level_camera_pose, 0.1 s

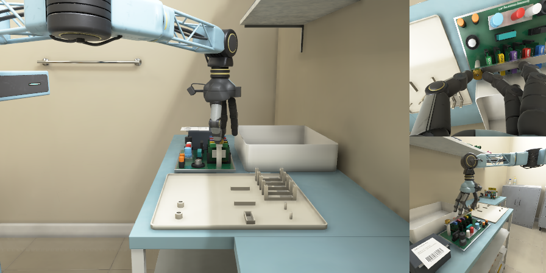R 46 207 1042, 0 100 0, 28 0 96, 19, tips 0 -22 175, 30 95 176, 0 20 177, -30 95 176. Camera 321, 0 20 98, 100 0 0
R512552511500600500528500596019t500500500i500500500m500500500r500500500

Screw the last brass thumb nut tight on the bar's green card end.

R512552511500600500526500597004t500505499m500490497
